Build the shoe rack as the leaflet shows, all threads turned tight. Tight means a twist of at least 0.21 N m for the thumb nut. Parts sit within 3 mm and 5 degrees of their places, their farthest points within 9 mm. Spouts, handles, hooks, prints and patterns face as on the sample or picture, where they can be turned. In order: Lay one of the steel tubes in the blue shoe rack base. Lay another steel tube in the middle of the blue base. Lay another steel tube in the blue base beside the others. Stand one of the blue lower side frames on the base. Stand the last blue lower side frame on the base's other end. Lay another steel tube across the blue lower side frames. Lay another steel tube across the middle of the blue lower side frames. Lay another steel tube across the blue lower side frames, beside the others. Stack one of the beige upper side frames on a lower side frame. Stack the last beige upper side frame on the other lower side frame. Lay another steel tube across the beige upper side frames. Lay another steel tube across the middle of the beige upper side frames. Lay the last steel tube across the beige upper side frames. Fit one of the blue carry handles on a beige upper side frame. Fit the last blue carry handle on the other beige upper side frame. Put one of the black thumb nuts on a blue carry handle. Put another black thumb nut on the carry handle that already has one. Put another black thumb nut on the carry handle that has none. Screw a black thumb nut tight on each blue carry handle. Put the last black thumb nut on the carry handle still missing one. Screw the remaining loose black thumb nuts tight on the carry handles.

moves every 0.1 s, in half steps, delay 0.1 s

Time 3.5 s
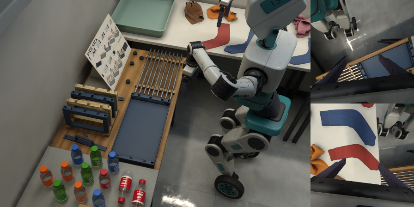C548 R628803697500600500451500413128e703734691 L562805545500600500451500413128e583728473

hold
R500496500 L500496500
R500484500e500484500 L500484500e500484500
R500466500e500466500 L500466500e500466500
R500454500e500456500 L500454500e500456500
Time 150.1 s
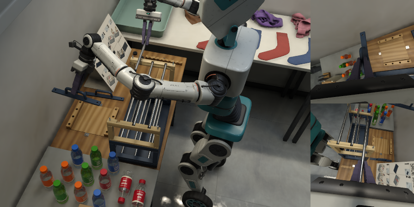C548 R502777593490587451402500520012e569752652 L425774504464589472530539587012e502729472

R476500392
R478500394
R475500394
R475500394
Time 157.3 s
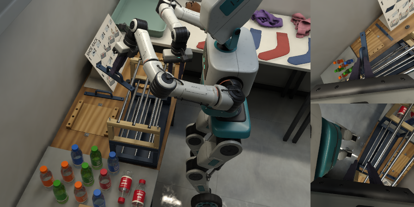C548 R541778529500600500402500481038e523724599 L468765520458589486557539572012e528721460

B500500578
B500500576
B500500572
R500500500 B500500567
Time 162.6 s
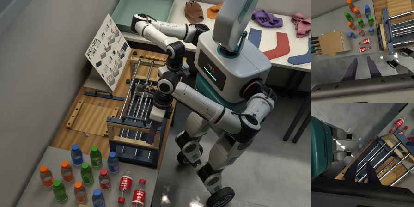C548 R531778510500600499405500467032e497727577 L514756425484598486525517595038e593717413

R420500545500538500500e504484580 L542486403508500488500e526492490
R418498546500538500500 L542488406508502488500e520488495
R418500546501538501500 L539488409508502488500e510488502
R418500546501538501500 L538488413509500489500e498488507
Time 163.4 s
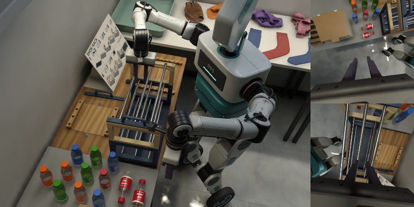C548 R496778530501600499403501524032e500729604 L530751390498600500529501596038e595713414

R422508545501538501500 L506498486
R428514545501538501500 L502500496
R435524547501538501500
R441534548500536500500
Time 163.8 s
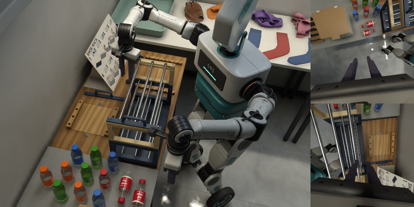C548 R479780540500600500414500551032e501732610 L531751387500600500529500596038e594713415

R446546545499536501500
R454556544500538503500
R461566546501538501500
R463570546501538501500e510520526
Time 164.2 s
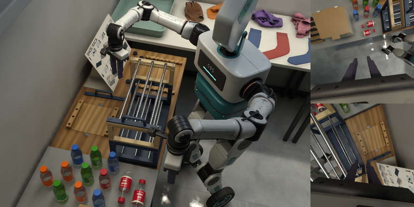C548 R468791550500600500432500573032e503738617 L531751387500600500529500596038e594713415

R463572546500538500500
R465572545500536500500
R466572546500536500500
R463572546500538503500
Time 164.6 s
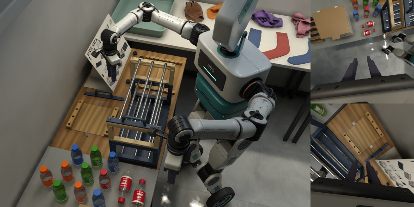C548 R460807561501600500455500589032e505743621 L531751387500600500529500596038e594713414

R463572546500538503500
R465572545500538500500
R466574546500538500500
R465574545501536501500
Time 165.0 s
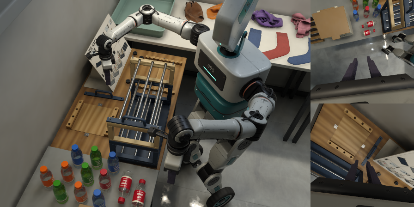C548 R452823571501600500483500599032e505748623 L531751387500600500529500596038e594713414

R465570545500536503500
R468566539500534503500
R478558530500530500500
R488548516500522500500
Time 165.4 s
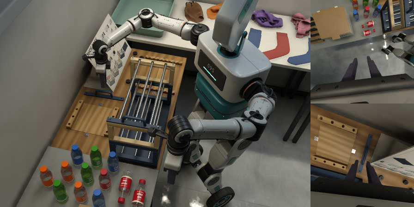C548 R445839580500600500510500600032e505753621 L531751387500600500529500596038e594713414

R494538505
R499530501501504501500
R500516500
hold
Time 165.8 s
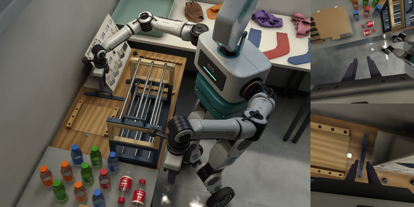C548 R444846581500600500518500598032e504756620 L531751387500600500529500596038e594713414

hold
R500508500499498501500
R499518501
R499524501500498500500
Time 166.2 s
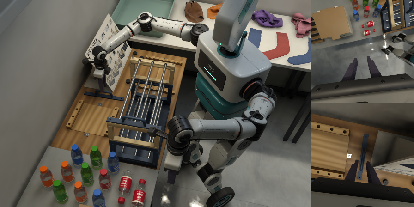C548 R444848582500600500517500599032e504757620 L531751387500600500529500596038e594713414

R499524499
R500524500
R500522500
R500522500
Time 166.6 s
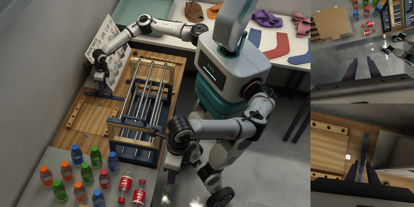C548 R444854582500600500517500599032e504759618 L531751387500600500529500596038e594713414

R500520500
R500512500
hold
hold
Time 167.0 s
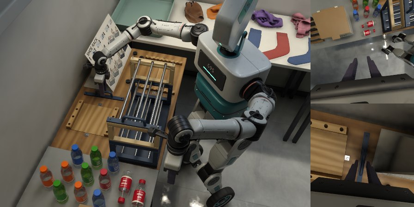C548 R444856581500600500516500599032e504760617 L531751387500600500529500596038e594713414

R500500500500500500468
hold
hold
hold
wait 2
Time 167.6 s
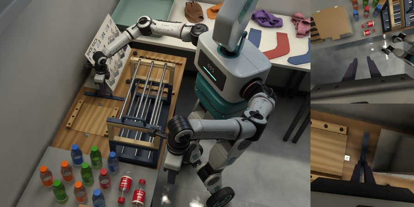C548 R444856581500600500516500599012e504760617 L531751387500600500529500596038e594713414

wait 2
R500482500
R500464500
R503446497
R506432492
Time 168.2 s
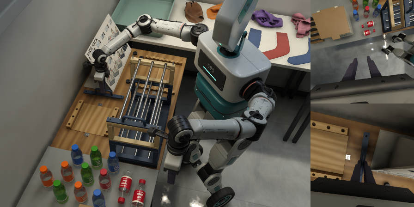C548 R444850581500600500516500599012e504757620 L531751387500600500529500596038e594713414

R511412488
R514398482
R515392481
R515392481e502462509
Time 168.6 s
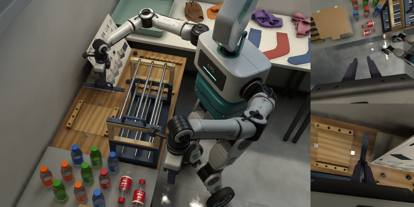C548 R447828578499600500516500599012e506750624 L531751387500600500529500596038e594713414

R515394481e503462503
R517394480499502499500e497468497
R517392480e499466496
R515392481
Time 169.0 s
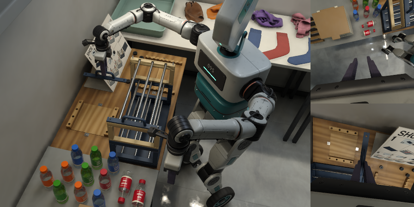C548 R450805574499600499518501598012e507742624 L531751387500600500529500596038e594713414

R514392480
R517394480501500499500
R525396480
R538402482
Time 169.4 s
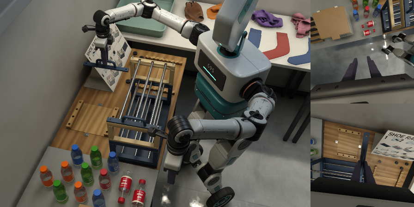C548 R456778569500600500518500598012e505735621 L531751387500600500529500596038e594713414

R560418486e512466508
R583440491e525460526
R601468496500502500500e533474540
R609490499e531496544
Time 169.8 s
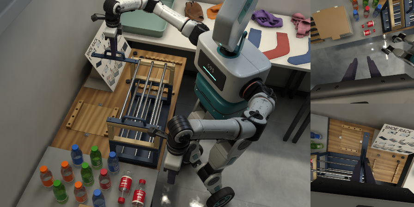C548 R471767567498600500518500598012e510728626 L531751387500600500529500596038e594713415

R612500502e529508541
R612502502499500496500
R610502501
R605502503
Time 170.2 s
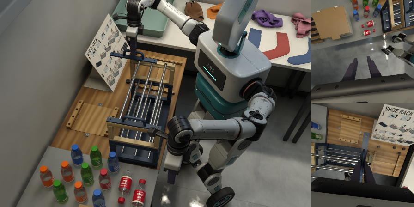C548 R495767567498600500518501598012e516730634 L531751387500600500529500596038e594713414

R588502502
R568502501
R547502498
R533502498
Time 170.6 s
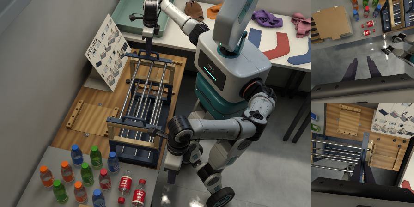C548 R511767568499600500518500598012e518730637 L531751387500600500529500596038e594713415

R518500500
R506500500
hold
hold
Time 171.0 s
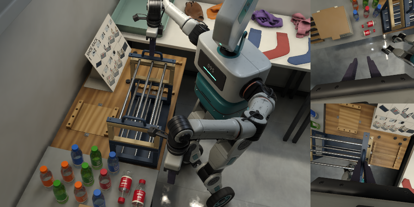C548 R513767568500600500518500598012e519730637 L531751387500600500529500596038e594713414

R502502514500502500500
R506506527499502501500
R507512529
R506518524
